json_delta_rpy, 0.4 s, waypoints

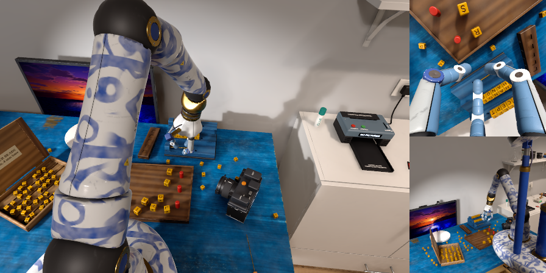R 531 -67 114, 6 19 -98, 89 44 14, 25, tips 0 -20 146, 18 10 146, -18 10 147. Base. Camera -78 -167 731, 73 3 -68, 7 -100 3

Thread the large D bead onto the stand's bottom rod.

{"arm": {"position": {"x": -50.0, "y": 17.1, "z": 0.2}, "rotation": {"roll": -5.5, "pitch": 4.9, "yaw": -39.5}, "thumb": {"thumb_x": 0.0, "thumb_y": 0.1, "thumb_z": 0.6}, "index": {"index_x": 0.2, "index_y": 0.0, "index_z": 0.9}, "middle": {"middle_x": -0.6, "middle_y": -0.3, "middle_z": 0.0}}, "base": {"forward": -0.1, "left": 0.0, "turn_left": 0.0}}
